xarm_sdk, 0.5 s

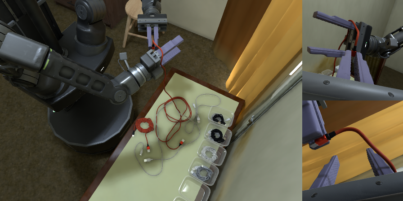R 530 122 507, 34 93 14, 12 -19 98, 60. L 447 100 479, 54 -84 -1, -84 -54 0, 10. Camera 719 -361 1045, -25 41 -87, 86 52 0
right.set_servo_cartesian([529.8, 121.7, 506.8, 81.9, -10.0, 161.1])
right.set_gripper_position(467)
left.set_servo_cartesian([446.7, 100.2, 479.2, -180.0, -89.4, -57.7])
left.set_gripper_position(75)

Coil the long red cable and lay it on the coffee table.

right.set_servo_cartesian([529.8, 121.5, 507.1, 81.9, -10.0, 161.2])
right.set_gripper_position(468)
left.set_servo_cartesian([445.3, 100.8, 470.2, -170.4, -89.7, -67.4])
left.set_gripper_position(198)
